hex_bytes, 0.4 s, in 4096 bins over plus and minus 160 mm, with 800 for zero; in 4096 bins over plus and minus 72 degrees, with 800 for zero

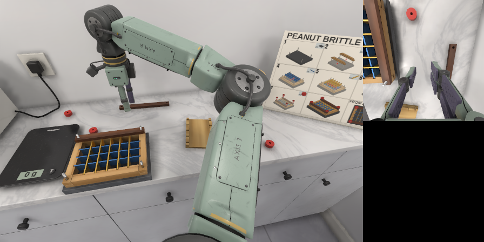R -188 352 474, -1 100 4, -16 -4 99, 33. Base. Head 9 43. Camera 449, 0 68 73, 100 0 0

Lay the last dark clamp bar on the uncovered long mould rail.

617BBF93A8437FA81CB9F800800800800800
